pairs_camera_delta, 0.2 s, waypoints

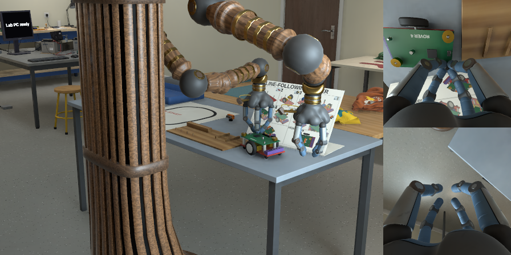R 434 84 1798, 1 96 27, 87 -14 48, 38, tips 0 -29 179, 29 0 179, 0 29 179, -29 0 179. L 299 7 2215, 1 96 27, -98 -5 20, 10, tips 0 14 179, 15 0 179, 1 -15 179, -15 0 178. Base. Camera 1467, -1 -96 -27

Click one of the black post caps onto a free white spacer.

R: position x=+0 y=+0 z=+0 grip=+1 thumb thumb_x=+0 thumb_y=+0 thumb_z=-1 index index_x=+0 index_y=+0 index_z=+0 middle middle_x=+0 middle_y=+0 middle_z=+0 ring ring_x=+0 ring_y=+0 ring_z=+0 | L: position x=-1 y=-3 z=-1 grip=-10 thumb thumb_x=+0 thumb_y=-9 thumb_z=-5 index index_x=-14 index_y=+0 index_z=-8 middle middle_x=+0 middle_y=+12 middle_z=-7 ring ring_x=+12 ring_y=+0 ring_z=-7 | base forward=+0 left=+0 turn_left=+0.0
